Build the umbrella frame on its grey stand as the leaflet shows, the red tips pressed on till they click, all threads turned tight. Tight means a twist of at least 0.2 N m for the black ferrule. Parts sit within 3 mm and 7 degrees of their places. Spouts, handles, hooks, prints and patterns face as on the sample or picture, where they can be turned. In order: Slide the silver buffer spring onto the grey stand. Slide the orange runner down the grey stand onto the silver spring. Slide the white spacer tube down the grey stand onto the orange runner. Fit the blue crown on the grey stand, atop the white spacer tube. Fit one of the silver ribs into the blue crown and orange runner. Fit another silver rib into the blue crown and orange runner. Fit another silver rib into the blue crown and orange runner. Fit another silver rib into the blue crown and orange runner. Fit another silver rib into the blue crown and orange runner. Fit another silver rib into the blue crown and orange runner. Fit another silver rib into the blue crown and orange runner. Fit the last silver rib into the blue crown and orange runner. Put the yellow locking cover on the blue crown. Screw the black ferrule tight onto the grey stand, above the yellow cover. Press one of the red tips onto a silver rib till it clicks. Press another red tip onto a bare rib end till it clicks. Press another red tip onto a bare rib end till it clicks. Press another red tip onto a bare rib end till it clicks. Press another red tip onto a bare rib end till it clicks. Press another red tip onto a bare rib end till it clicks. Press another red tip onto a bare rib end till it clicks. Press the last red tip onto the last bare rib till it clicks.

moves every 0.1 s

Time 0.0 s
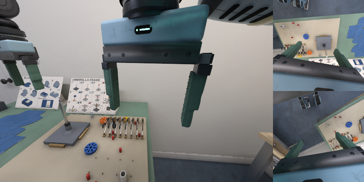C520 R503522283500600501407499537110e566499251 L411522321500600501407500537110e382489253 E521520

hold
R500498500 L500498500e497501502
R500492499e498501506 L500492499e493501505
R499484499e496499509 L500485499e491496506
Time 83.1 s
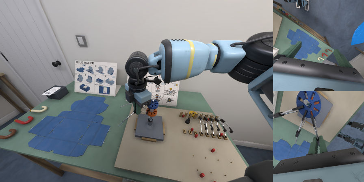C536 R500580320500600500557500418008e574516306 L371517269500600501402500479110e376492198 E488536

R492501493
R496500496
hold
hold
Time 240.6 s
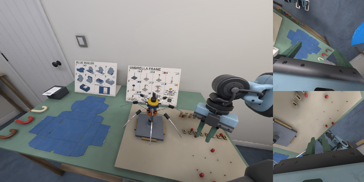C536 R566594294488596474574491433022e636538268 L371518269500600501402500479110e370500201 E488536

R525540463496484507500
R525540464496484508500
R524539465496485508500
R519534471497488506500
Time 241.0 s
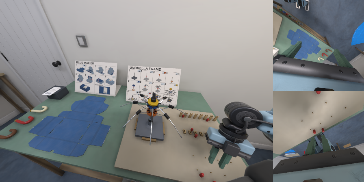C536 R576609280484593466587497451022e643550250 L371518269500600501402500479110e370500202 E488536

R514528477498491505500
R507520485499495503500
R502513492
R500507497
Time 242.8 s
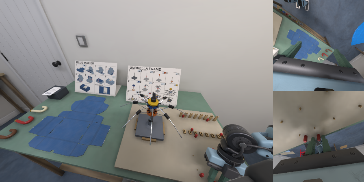C536 R576627268483591463591500458022e644552246 L371518270500600501402500479110e370500202 E488536

R500500500500500500497
hold
R500500500500500500497
hold
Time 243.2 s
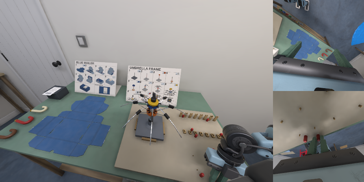C536 R576627268483591463591500458013e644552246 L371518270500600501402500479110e370500202 E488536

R501500500500500500497
hold
hold
hold
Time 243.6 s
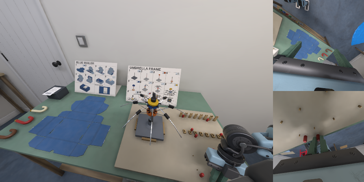C536 R577627268483591463591500458012e644552246 L371518270500600501402500479110e370500202 E488536

R500486505501499500500
R501473514502499499500
R503474532504498499500
R506480549506496499500
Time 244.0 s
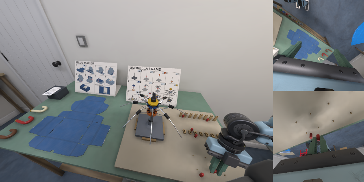C536 R578618279485593467592501461012e644551247 L371518270500600501402500479110e370500202 E488536

R507483557507495499500
R506483558507495498500
R506483558508495498500
R506483557508496498500
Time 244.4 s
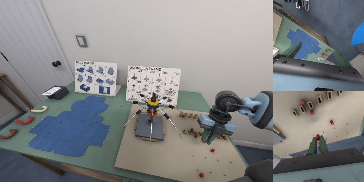C536 R581610304489597477595503468012e640547261 L371518270500600501402500479110e370500201 E488536

R507484557508496498500
R507486558508495498500e485488529
R506493559508495497500e481487532
R505501560508495497500
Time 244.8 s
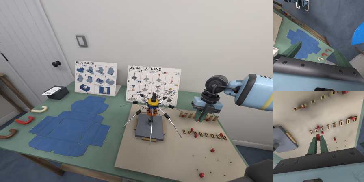C536 R584606330494599487597502475012e633541274 L371518269500600501402500479110e370500202 E488536

R504512559508495497500
R502520556508495497500
R502522547507496497500
R502519536506497498500
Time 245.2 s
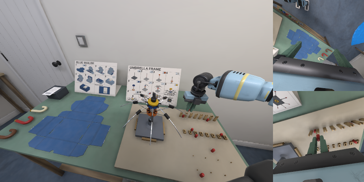C536 R585612350499600496598501482012e623542287 L371518269500600501402500479110e370500201 E488536

R501514520505498499500
R500510507503499499500
hold
hold
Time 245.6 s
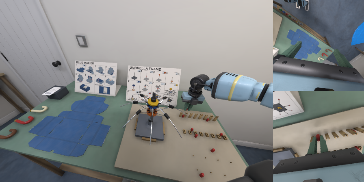C536 R585616356500600500599500484012e620543290 L371518269500600501402500479110e370500201 E488536

R500501500
hold
hold
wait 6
R500500492
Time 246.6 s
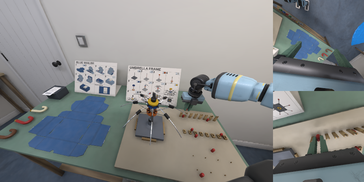C536 R585617356500600500599500484012e620543290 L371518269500600501402500479110e370500201 E488536

R500501485e508496492
R499501485
R498501487
R499503489
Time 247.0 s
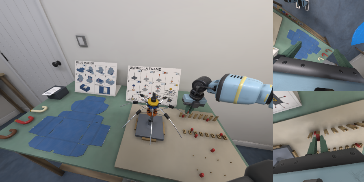C536 R585617351500600501599500484012e624542287 L371518269500600501402500479110e370500202 E488536

R500504493
R500506496
R500508498
R500506500
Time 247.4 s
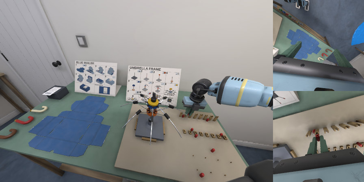C536 R584619348500600500599500484012e625543286 L371518269500600501402500479110e370500202 E488536

hold
hold
hold
hold
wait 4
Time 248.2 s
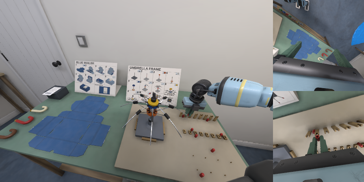C536 R584620348500600500599500484012e624543286 L371518269500600501402500479110e370500202 E488536

R501502501
R501503501
hold
hold
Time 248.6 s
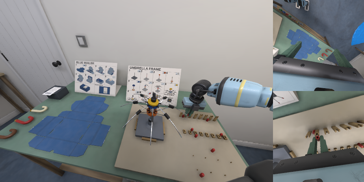C536 R584620348500600500599500484012e624544286 L371518269500600501402500479110e370500202 E488536

hold
hold
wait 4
R500488498500500500494
R498474497500501500494
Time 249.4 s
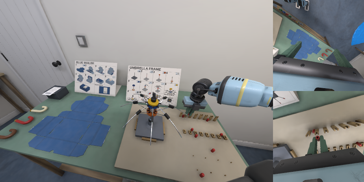C536 R584617347500600500599500483011e625543285 L371518269500600501402500479110e370500201 E488536

R490465497500505500494
R480463496500510500500
R470458498500515500500
R463454498499519501500e485480513
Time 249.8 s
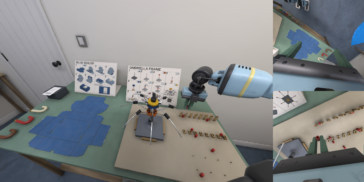C536 R576602346500600501595501470011e623538286 L371518269500600501402500479110e370500202 E488536

R460452498499521501500e480477514
R460453498499521501500e479477514
R458455498500521501500e476478515
R455459498500522501500e471476516
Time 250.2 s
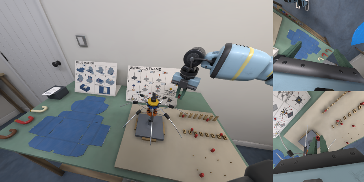C536 R558581346498600501581502441011e614528292 L371518269500600501402500479110e370500202 E488536

R449467498499523501500
R444477498499523501500
R440488498499522501500
R438495498500522501500
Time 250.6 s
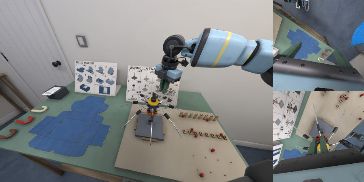C536 R530570345497600500552502415011e598520300 L371518269500600501402500479110e370500201 E488536

R437499498500522501500
R437500498499521501500e449490512
R438501498499521502500
R438500498500521501500
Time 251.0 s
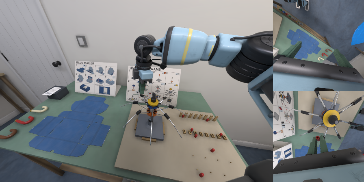C536 R502570345495600501522502402011e575516306 L371518270500600501402500479110e370500202 E488536

R438501498499521501500
R438501498499521501500
R441509498499520502500
R446521498500518502500
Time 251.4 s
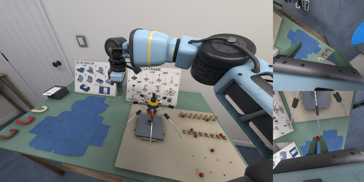C536 R476573344494600501491500400011e549518307 L371518270500600501402500479110e370500202 E488536

R465539499500512501500
R484553500500505500500
R497553501
R503544501
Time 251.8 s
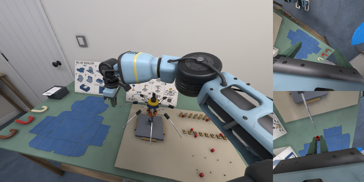C536 R469594344494600501484500401011e540528308 L371518270500600501402500479110e370500201 E488536

R508528499
R510513497
R507503498500501500500
hold
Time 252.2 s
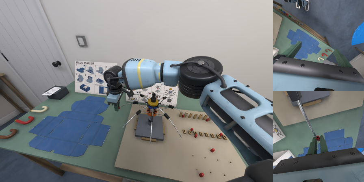C536 R472599343494600501483500401011e543531310 L371518270500600501402500479110e370500202 E488536

R501500500500500500500
R500500500
hold
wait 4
R503496501
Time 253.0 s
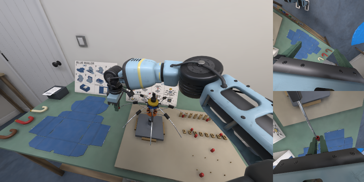C536 R472599343494600501483500401011e544531310 L371518270500600501402500479110e370500202 E488536

R506493501500500499500
R507493500
R507496499
R504498499
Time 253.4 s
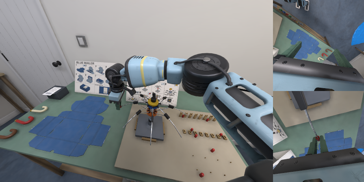C536 R475597343494600501483500401011e546529310 L371518270500600501402500479110e370500202 E488536

R503499500
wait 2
R502499500
R503498500
hold
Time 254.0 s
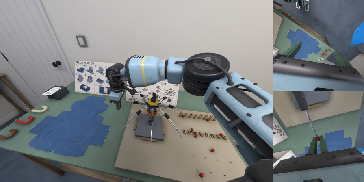C536 R475596343494600501483500401011e547529310 L371518270500600501402500479110e370500201 E488536

hold
R503500499
hold
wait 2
R504499500
